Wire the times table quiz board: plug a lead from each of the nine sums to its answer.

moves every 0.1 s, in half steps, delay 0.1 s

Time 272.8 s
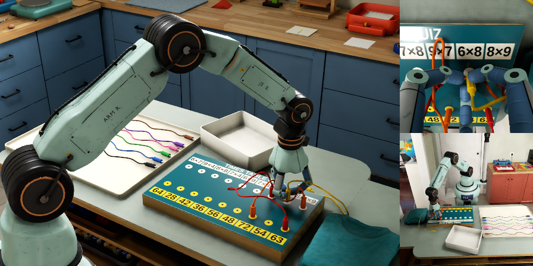C530 R552707529500600500543500410011t500488633i512505633m487506634e486594501

R498506501i484504492m517496489
Ri485500491m515499490
Rm511501493
Ri489493492m510503495
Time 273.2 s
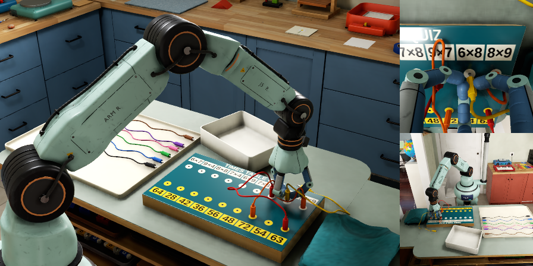C530 R552708529500600500543500410009t500488633i506518632m493499629e486594501

R500498500i491490492m509504496
R500492500i491488492m508505497
R499476498i492487492m507506498
R499454498i492487492m507507498
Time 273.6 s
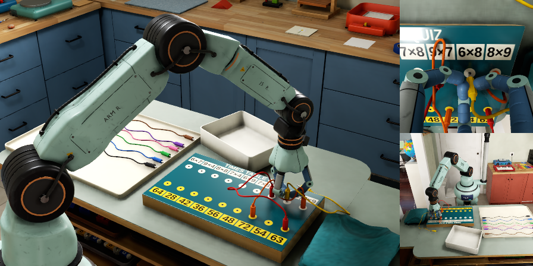C530 R552707529500600500543500410009t500488633i506516632m493499629e486594501

R500432500i492487492m506508499
R500418500i491487492m506509500
R500404500i491487491m506510500
R500402500i490488491m506510500
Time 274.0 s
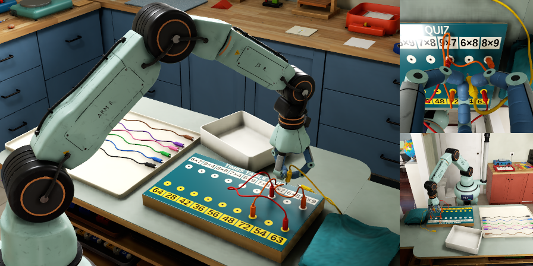C530 R552691529500600500543500410008t500488633i509511633m491501630e481587498

R500400500i498494497m501506501
R500400500i503500501m497501502
R493408504501498502500i504503502m496500503
R485416510499494503500i504504503
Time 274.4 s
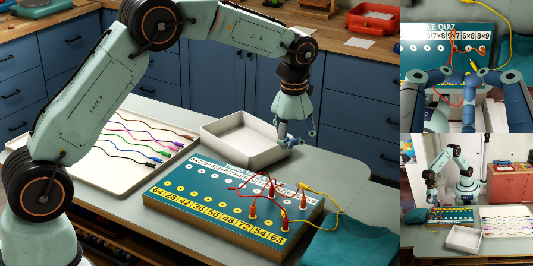C530 R552669529500600500543500410005t500488633i507503630m493509631e475580495

R469436522499486507500m497498501
R450458534501478511500
R435476544502472512500
R425488550501468515500
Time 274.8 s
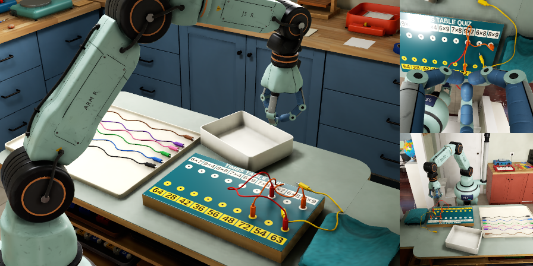C530 R541656536493600500556504417008t500488633i510506632m490506633e468575496

R419498551502466517500
R419510547505464518500
R422526536507464517500
R423542526508466519500
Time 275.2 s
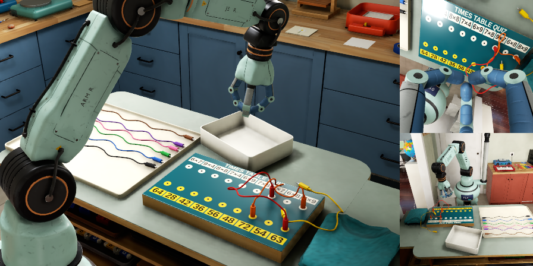C530 R525657545483598500573513433008t500488633i510506632m489506633e465574498

R426556520508468519500
R429564516510466518500
R430568513511466517500
R432568510511466517500
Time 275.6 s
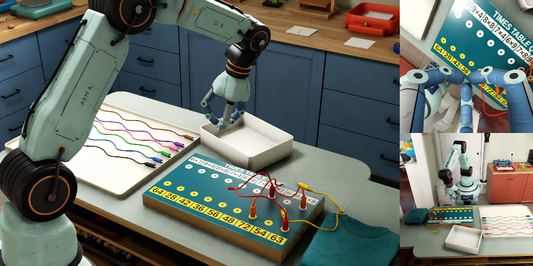C530 R508669550470595500585527456008t500488633i510506632m489506633e462574501

R440570508511468517500
R446574505513468516500
R451574502515470515500
R454572500515472515500
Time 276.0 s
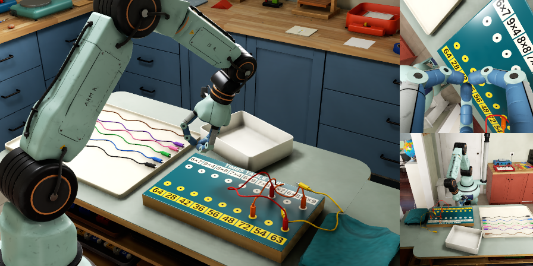C530 R494685551459591500589541481008t500488633i510506632m489506633e464577505

R463570500512476514500
R473562501510482510500
R485552501507490505500
R493544499
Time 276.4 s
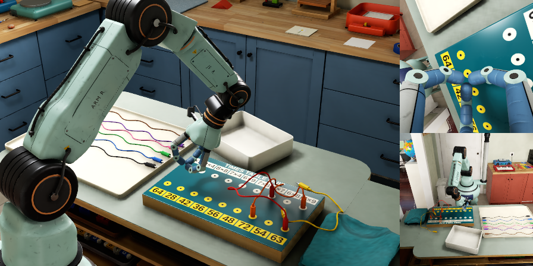C530 R486701551450587500587550500008t500488633i510506632m489506633e469585511

R499532498500500500500
R500522500
R501510502
R500504500
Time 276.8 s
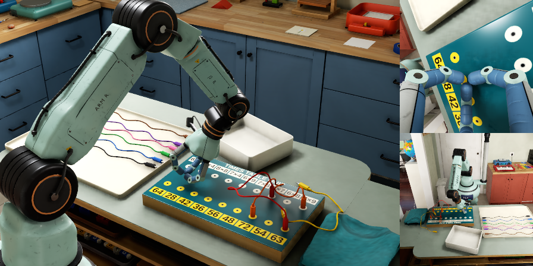C530 R486706551450587500587550500008t500488633i510506632m489506633e471587512

hold
hold
R500498500t500499500i502501500m499500500
R500490500t500492500i507504500m493504500
R502478499i507504500
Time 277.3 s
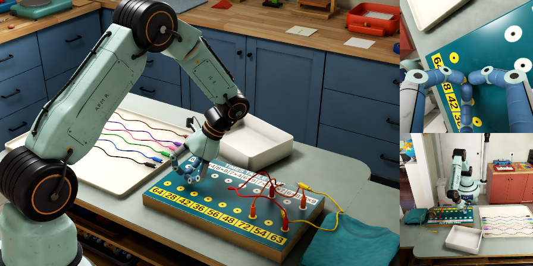C530 R486706551450587500587550500009t500487633i511506632m489506633e471587512

R506464503500502500500
R515450507500506500500
R530438513499510498500
R546432521501516497500
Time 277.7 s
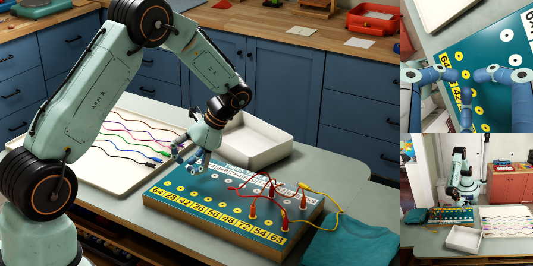C530 R489697552451587501587549497024t500480633i517510632m483510633e469584510

R562434530499522498500
R575438537499528498500
R583442539501530497500
R585450542502530499500
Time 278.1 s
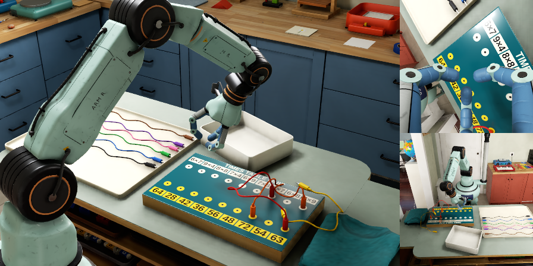C530 R503683559453588510586548481024t500480633i517510632m482510633e470583508

R588462548500530500500
R590478551501530502500
R593488556503530501500
R589496558503530501500
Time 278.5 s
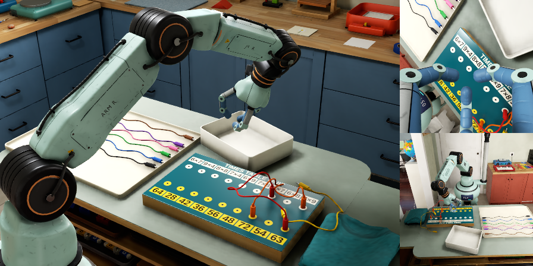C530 R523675570456588520579548463024t500480633i517510632m482510633e479593509

R582500553504528503500
R569502547504522503500
R550502532503516501500
R530502522503510501500
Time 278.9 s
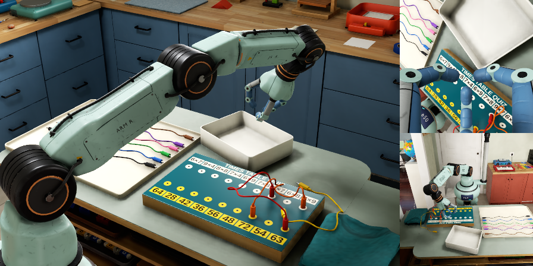C530 R539675581460587529571549449024t500480633i517510632m482510633e491614514

R515502510
R505502504500502500500
hold
R500502500
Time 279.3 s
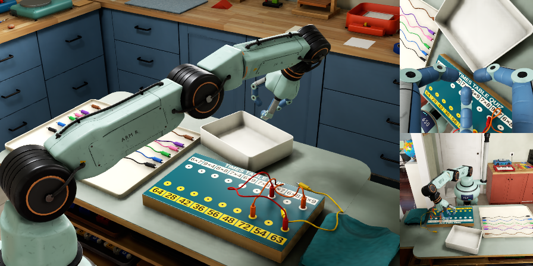C530 R542675583461587530569550447024t500480633i517510632m482510633e494626515

hold
hold
B500496500
B500490500
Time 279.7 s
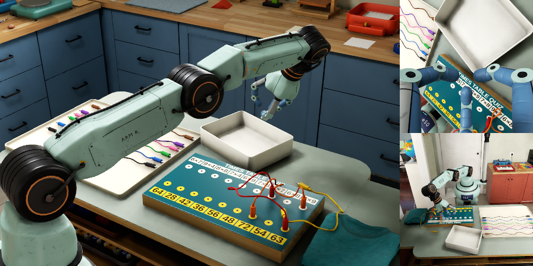C530 R542675583461587530569550447024t500480633i517510632m482510633e494626515

B500483500
B499477500
B499472500
B499469500
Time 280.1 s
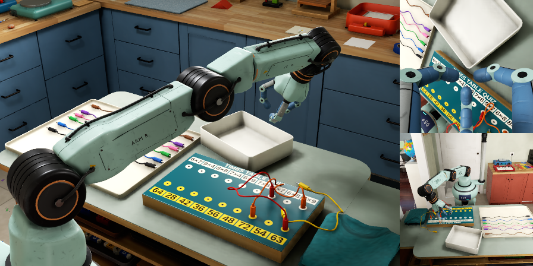C530 R548675578461587530569550447024t500480633i517510632m482510633e500626511

R502500499 B500468500
B500468500
B500468500
B499472500
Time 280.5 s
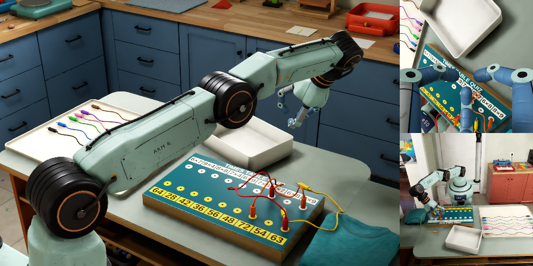C530 R560675569461587530569550447024t500480633i517510632m482510633e511626503

B499477500
B500483499
B500490499
hold
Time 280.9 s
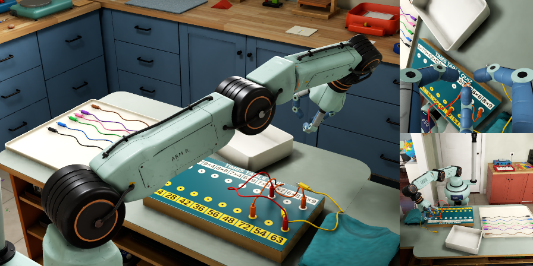C530 R568675563461587531569550447024t500480633i517510632m482510633e520626496

hold
hold
hold
hold
